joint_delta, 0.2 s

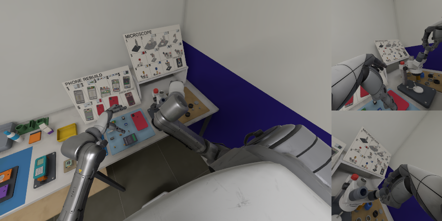R joints 9 19 -26 133 -41 -99 49, 523 -313 294, 40 -32 -86, 70 -50 51, 22, tips 15 31 134, 26 68 135, 7 71 135, -11 47 60. L joints 11 14 -33 122 25 -47 25, 552 -31 222, 19 -66 -73, -80 33 -50, 104, tips 9 10 133, 25 -112 135, 7 -113 135, -11 -113 131. Torso joints 888. Base. Head -29 50. Camera 122 -38 742, 56 -31 -77, -49 -87 0

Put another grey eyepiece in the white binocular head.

R497499503500509505502485t500521494i498490497m500491496r500500500 B500500500 E501500
